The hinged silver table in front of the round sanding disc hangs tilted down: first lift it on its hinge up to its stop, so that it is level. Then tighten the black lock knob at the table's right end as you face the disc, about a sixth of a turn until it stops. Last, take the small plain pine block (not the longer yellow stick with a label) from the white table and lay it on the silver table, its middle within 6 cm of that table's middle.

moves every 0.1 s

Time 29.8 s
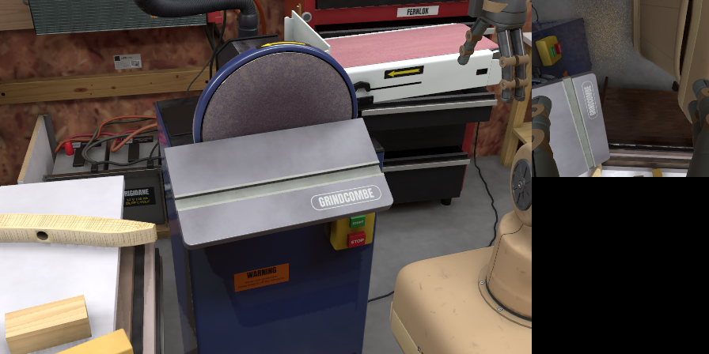C534 R578590449500600500526500404106t500437622i510562623m490562623e577534396

R499500500
R498504501501498501500t500506500i500494500m500494500
R498509502502494504500t500512500i500489500m500489500
R497517504503487508500t500511500i500489500m500489500
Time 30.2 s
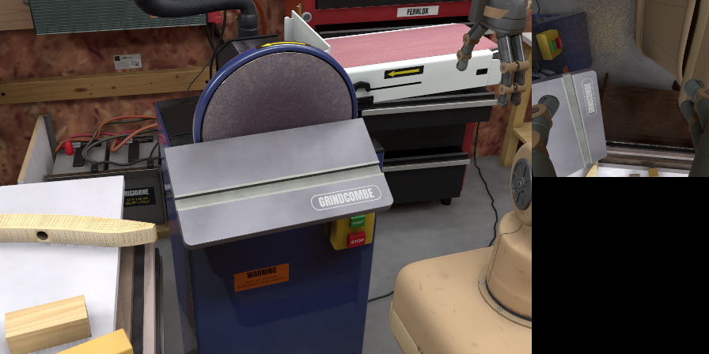C534 R577593449495600502533503406095t500445623i510554624m490554624e577534395

R496527506506481512500t500509499i500490499m500490499
R494535507509477516500t500507499i500490499m500490499
R493538507511474518500t500506500i500489500m500489500
R492538508514474519500t500506500i500488500m500488500
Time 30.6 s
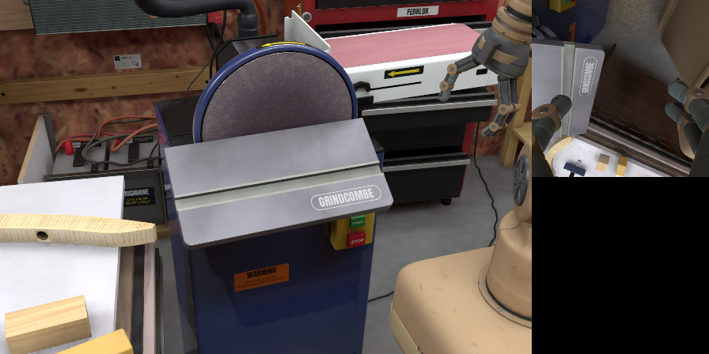C534 R575606452473596507558523421076t500453622i510543623m490543623e580535398

R491538508516476519500t500506500i500495500m500495500
R490537508518478519500t500507500i500495500m500495500
R490536507520479518500t500508500
R489536507522481517500t500505500i500492499m500492499
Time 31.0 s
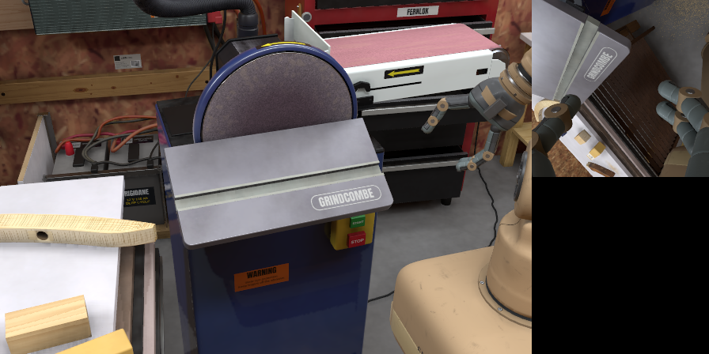C534 R570624456439578517567562459059t500462622i510535623m490535623e588541410

R487536507523482517500t500499500i500499500m500499500
R485537508525483516500t500502500
R483539508527484516500t500502500
R481540508528485515500
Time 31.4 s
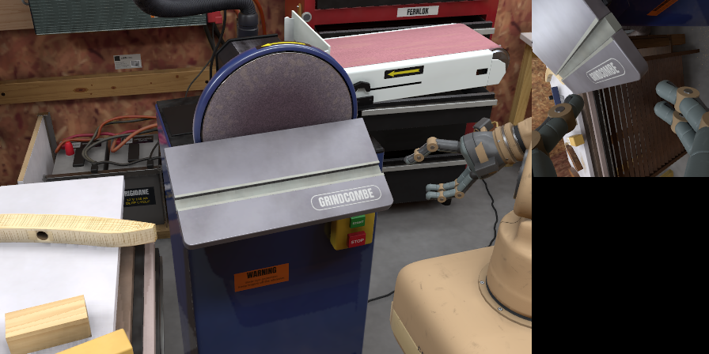C534 R564638459419555523556583497057t500463622i510534623m490534623e598560425

R479539508529487513500
R477533507525490510500
R475524506519493507500
R475513504513496504500
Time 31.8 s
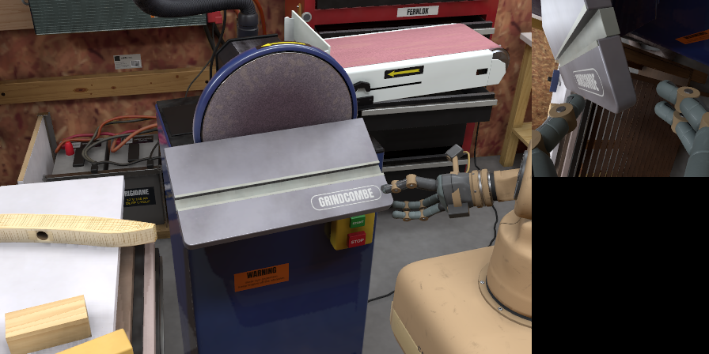C534 R553653463408530525538584538056t500464622i510535623m490535623e599583433

R476503501
R481499500502500501500
R487498500
R493498500500500500500
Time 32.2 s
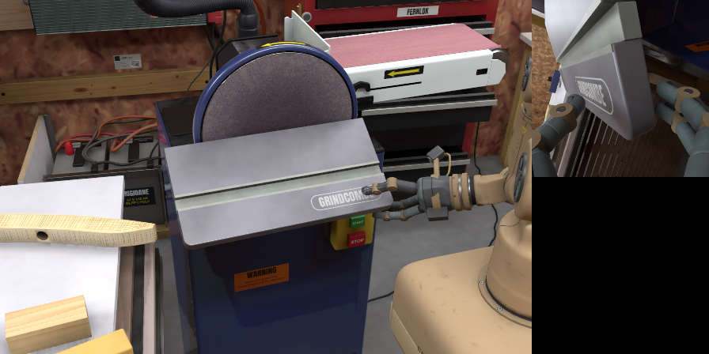C534 R546652463407528525537584541056t500464622i510535623m490535623e594585435

R497499500
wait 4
R498500500
hold
hold
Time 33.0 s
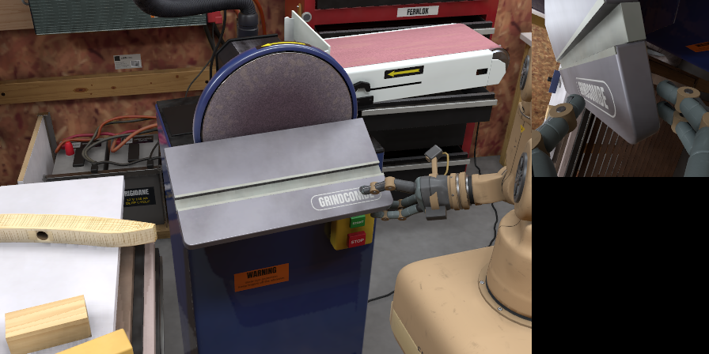C534 R546652463408528525537583541056t500464622i510535623m490535623e594585435

hold
R499497498499500499500
R500494496497500499500
R501490495494500498500
R502486493491501496500
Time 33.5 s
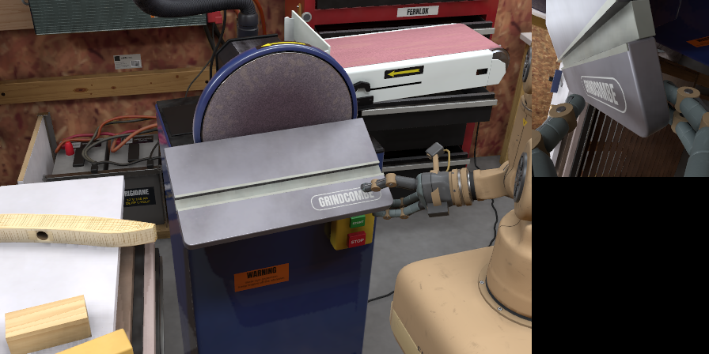C534 R546651462408530524538584538056t500464622i510535623m490535623e594581435

R502481492488501495500
R501477491486500495500i500498500m500497500
R503472490485500494500i500492500m500489500
R505469491485501494500i500487500m500484500
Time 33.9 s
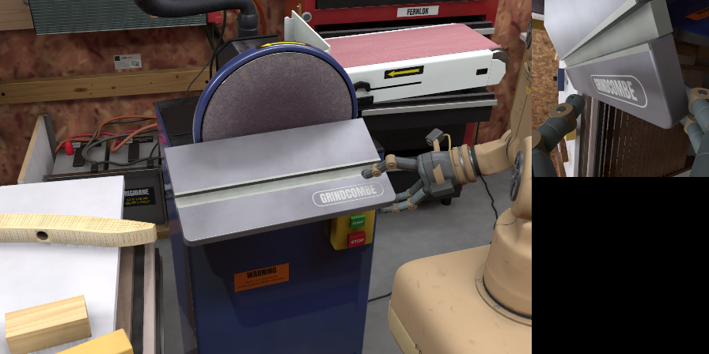C534 R546642459411542517545587519068t500464622i510545623m490547623e592568432

R504469494485501493500i500484500m500481500
R503470496485501493500i500482500m500479499
R502472498488501494500i500481500m500478499
R502476499492500495500i500480499m500477498
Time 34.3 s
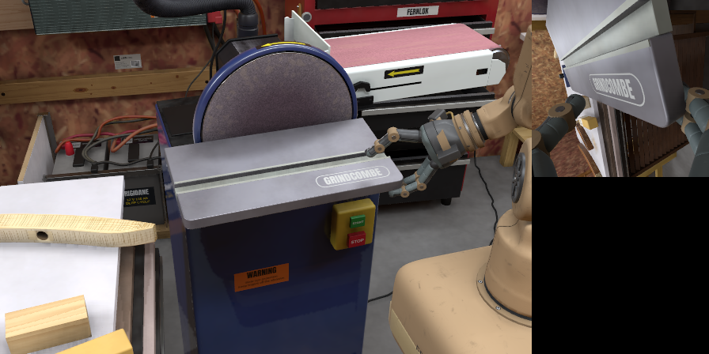C534 R547633457414551508551586501065t500465622i510544623m490544623e589556426

R501483500496500496500i500479499m500476498
R501488501i500479498m500477497
Ri500480498m500477497
Ri500480497m500477497
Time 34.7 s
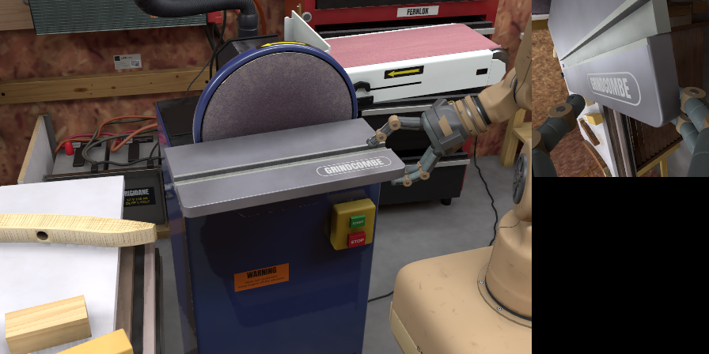C534 R548628457416554505554584496060t500464622i510539623m490537623e588554424

Ri500479497m500478497
Ri500478497m500478497
R500495500
R501498501i500478497m500477497
R504502501i500477496m500477496
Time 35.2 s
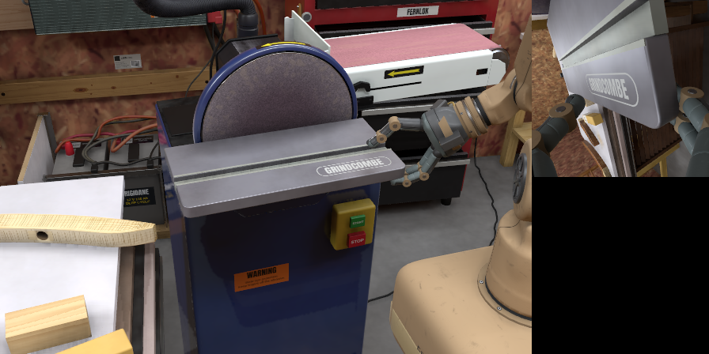C534 R548629457416554505554584496057t500464622i510536623m490536623e588554424

R509507503500503499500m500478496
R515510505499507499500
R521508507498511500500i500489497m500487497
R523506510497515500500t500502500i500495500m500494500
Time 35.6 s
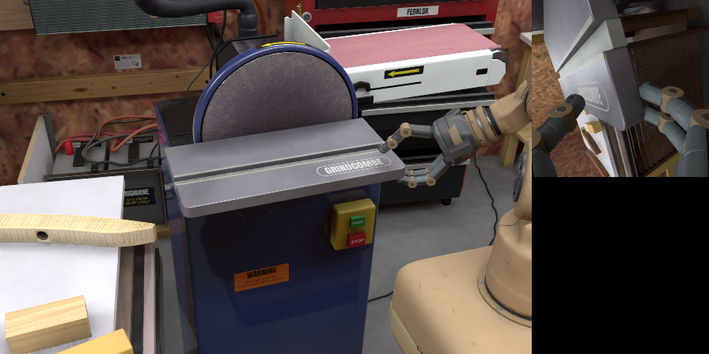C534 R553632458416553510553585491043t500464622i510521621m490521621e592557425

R519505512497517500500t500508500i500505503m500504502
R513504515496518501500t500503500i500503503m500503502
R505504518496519501500t500513497i500495499m500495499
R499504521496519501500t500504500i500502501m500503501
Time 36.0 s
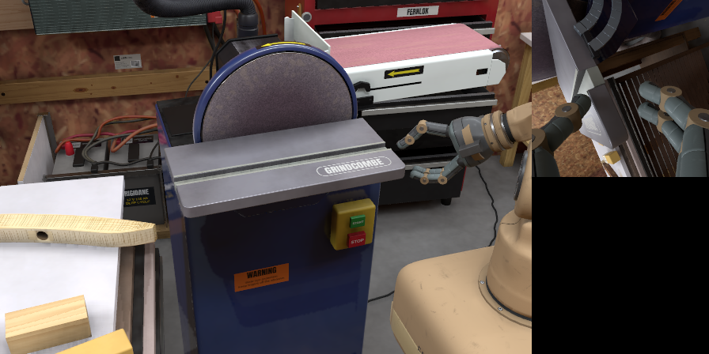C534 R560635466421553531545584471035t500471622i510520622m490520622e595558425

R496503523496519501500t500504500m500504501
R495503523497519501500
R495504523497519501500i500503500
R495504523496518502500
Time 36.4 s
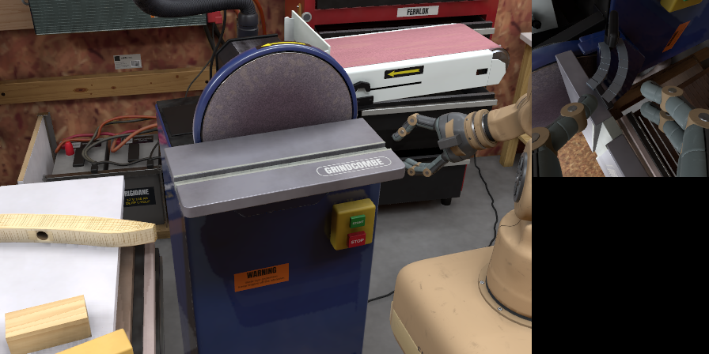C534 R559636477432554549533583455034t500475622i510523623m490523623e591558426

R492505523497517502500
R489507522497516501500
R487510519498513501500
R486511516499509500500
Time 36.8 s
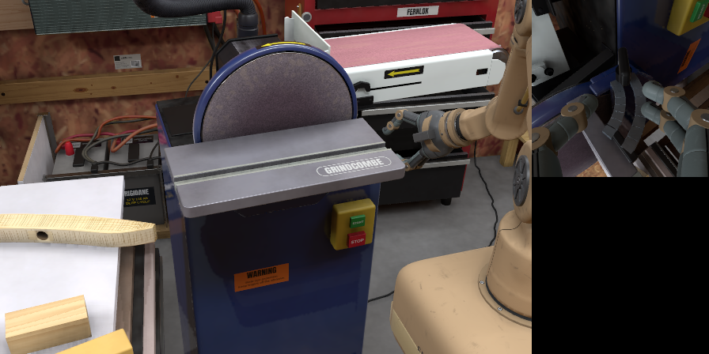C534 R556639486442555560521581446035t500475622i510524623m490523623e584560429

R488510511
R491506507500502500500
R495503504
R498501501
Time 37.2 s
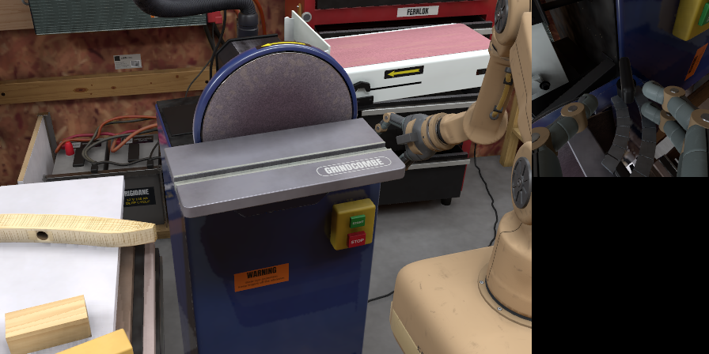C534 R551643490446555563517581444035t500475622i510524623m490523623e580563432

hold
hold
R499497501
R498495502
R498493503498499500500
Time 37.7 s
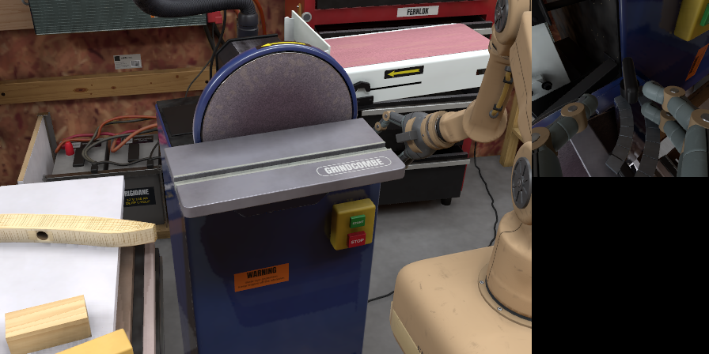C534 R551642491446555563517581444035t500475622i510524623m490523623e580563431

R497492505497499499500
R497492506495500498500
R497492507492500498500i500496500
R496493508490500497500i500492499
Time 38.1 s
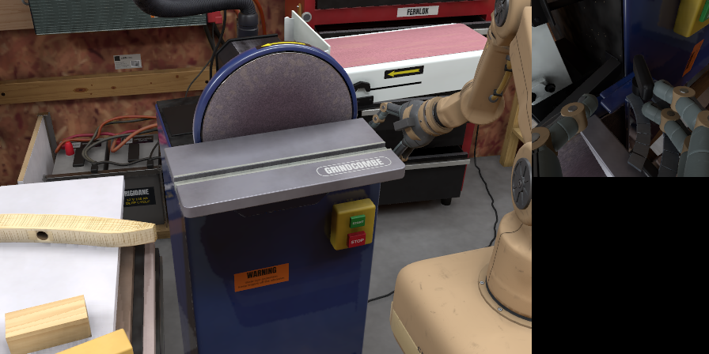C534 R551639492446560559519577439039t500475622i510532624m490524623e579560430

R496494509489500497500i500487498
R496494510489500497500i500482498
R495495511489501496500i500479497
R495497512489501496500i500476496
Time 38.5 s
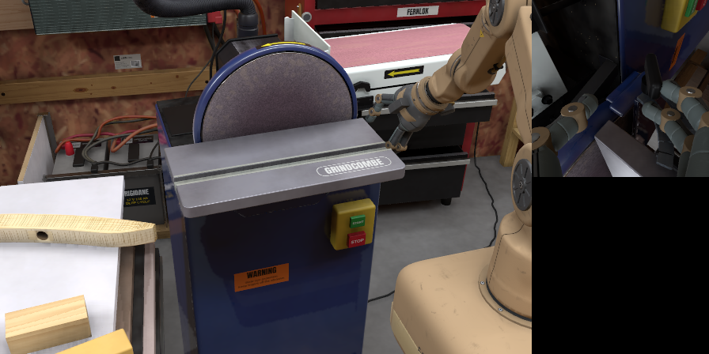C534 R550637495449572548522564427042t500475622i510537624m490524623e577560430

R496499512489500497500i500474496
R496500511491500498500i500472495
R497501508495500498500i500472494
R497501506498500499500i500472494
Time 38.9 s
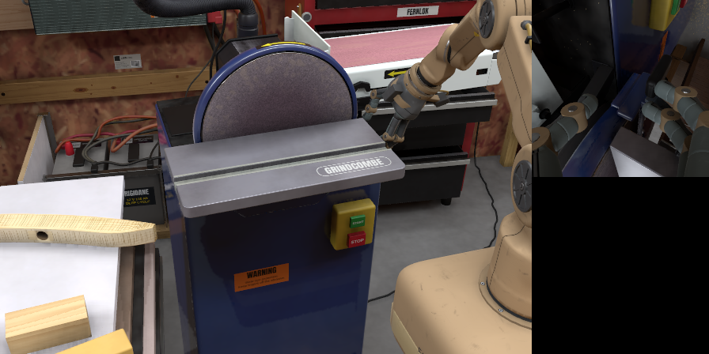C534 R549637498454581536525550417039t500475622i510533624m490524623e576565432

Ri500471493
Ri500469492
Ri500468492
R498500505i500467491
R499499503i500466490
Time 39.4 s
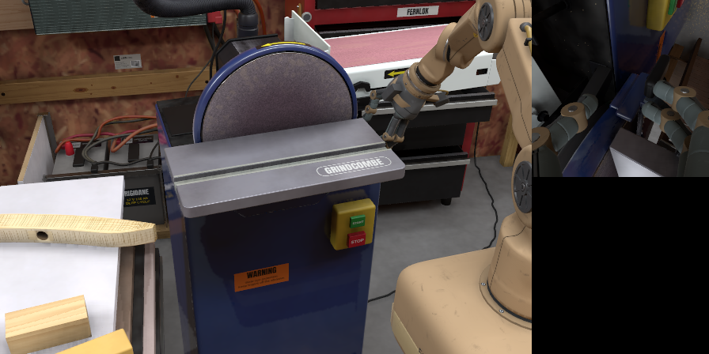C534 R549637498454582534524549416039t500475622i510532624m490524623e576565433

R500497500i500465489
R502491496i500465489
R506483491i500466488
R508477487501498499500i500470488
